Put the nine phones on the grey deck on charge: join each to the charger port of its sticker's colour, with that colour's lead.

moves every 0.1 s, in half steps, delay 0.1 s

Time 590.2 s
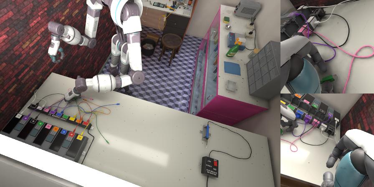C560 R341727459500600500453500412002t524542633i527575635m509554593e376755556 L367777393496599510590500544013t524465633i526419635m509446593e502739430

L498494499
L504486501
L507476502
L507476504
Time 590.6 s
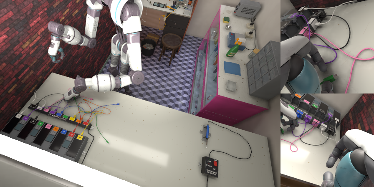C560 R341727459500600500453500412002t524542633i527575635m509554593e376755556 L366775393496599510590500544013t524465633i526419635m509446593e501739429

L503484503
L500494500
hold
hold
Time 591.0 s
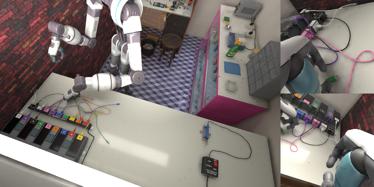C560 R341727459500600500453500412002t524542633i527575635m509554593e376755556 L367772393496599510590500544013t524465633i526419635m509446593e502738429

hold
hold
L505490490t500499500i500501500
L511482480
L513478473
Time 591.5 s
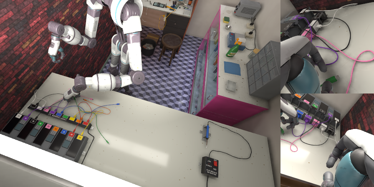C560 R341727459500600500453500412002t524542633i527575635m509554593e376756556 L367772393496599510590500544012t524465633i526419635m509446593e502738428

L511480476
L506486486
hold
L500502500
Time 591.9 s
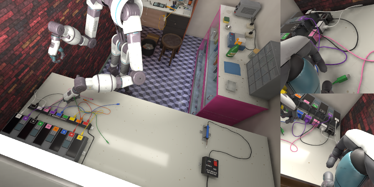C560 R341727459500600500453500412002t524542633i527575635m509554593e376755556 L370767388496599510590500544011t524464633i526420635m509446593e503735425

hold
L501500502t500501500i500499500
L499508511500496500500
L498518520500494500500
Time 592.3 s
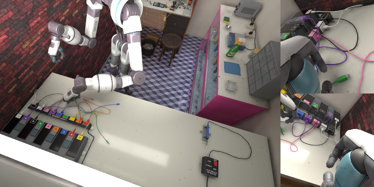C560 R341727459500600500453500412002t524542633i527575635m509554593e376755556 L370768388496599510590500544012t524465633i526419635m509446593e503735426

L495526525500492500500
L497528524500490500500
L500530519500492500500
L499526511
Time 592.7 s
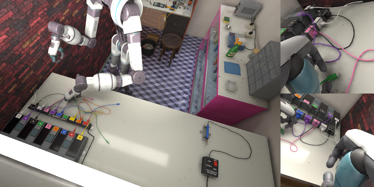C560 R341727459500600500453500412002t524542633i527575635m509554593e376755556 L369774393495599510586499551013t524465633i526419635m509446593e504740431

L499518504
L501514502
L502508501
L507504504
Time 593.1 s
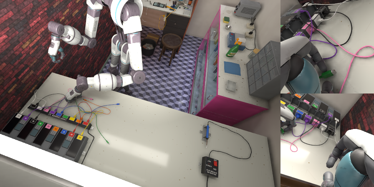C560 R341727459500600500453500412002t524542633i527575635m509554593e376755556 L369777394495599510586500551013t524465633i526419635m509446593e504741432

L510500505
L510500505
L509500503
L507498502
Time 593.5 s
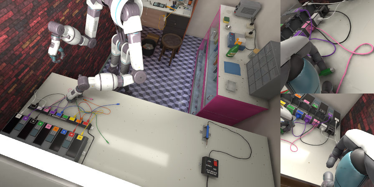C560 R341727459500600500453500412002t524542633i527575635m509554593e376755556 L371777395495599509586500551013t524465633i526419635m509446593e506741433

L502494501
L498486499
L493478498
L493474496
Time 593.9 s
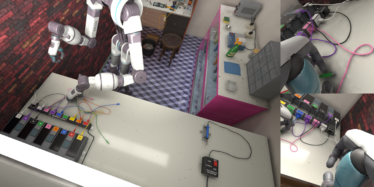C560 R341727459500600500453500412002t524542633i527575635m509554593e376755556 L371775395495599509586500551013t524465633i526419635m509446593e506740432

L495484497
hold
L501500502
hold
